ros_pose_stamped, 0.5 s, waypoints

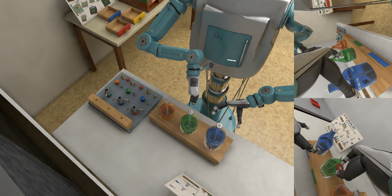R 360 -45 981, 3 0 -100, 93 37 3, 11, tips 15 28 124, 15 64 126, 7 45 63. L 355 131 912, 81 -12 -58, 15 99 0, 96, tips 16 19 119, 21 -113 120, 4 -113 122. Base. Camera 970 132 1896, -46 -35 -82, -50 86 -9
right_pose: {position: {x: 0.3604, y: -0.0448, z: 0.9805}, orientation: {x: 0.560, y: 0.828, z: 0.011, w: 0.012}}
right_gripper: {position: 0.0114}
right_thumb: {thumb_x: 0.0152, thumb_y: 0.0277, thumb_z: 0.1239}
right_index: {index_x: 0.0151, index_y: 0.0637, index_z: 0.1256}
right_middle: {middle_x: 0.0069, middle_y: 0.0446, middle_z: 0.0631}
left_pose: {position: {x: 0.3549, y: 0.1309, z: 0.9124}, orientation: {x: 0.070, y: 0.885, z: -0.033, w: 0.459}}
left_gripper: {position: 0.0960}
left_thumb: {thumb_x: 0.0157, thumb_y: 0.0191, thumb_z: 0.1191}
left_index: {index_x: 0.0211, index_y: -0.1128, index_z: 0.1203}
left_middle: {middle_x: 0.0043, middle_y: -0.1134, middle_z: 0.1215}
base: {forward: 0.0000, left: 0.0000, turn_left: 0.000}

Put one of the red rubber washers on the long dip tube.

right_pose: {position: {x: 0.4296, y: 0.0952, z: 1.0427}, orientation: {x: 0.515, y: 0.857, z: 0.013, w: 0.010}}
right_gripper: {position: 0.0000}
right_thumb: {thumb_x: 0.0154, thumb_y: 0.0371, thumb_z: 0.1222}
right_index: {index_x: 0.0165, index_y: 0.0538, index_z: 0.1230}
right_middle: {middle_x: 0.0069, middle_y: 0.0446, middle_z: 0.0630}
left_pose: {position: {x: 0.3551, y: 0.1310, z: 0.9126}, orientation: {x: 0.070, y: 0.885, z: -0.034, w: 0.459}}
left_thumb: {thumb_x: 0.0156, thumb_y: 0.0197, thumb_z: 0.1195}
left_index: {index_x: 0.0210, index_y: -0.1130, index_z: 0.1203}
left_middle: {middle_x: 0.0043, middle_y: -0.1137, middle_z: 0.1214}
base: {forward: -0.0002, left: -0.0002, turn_left: 0.000}
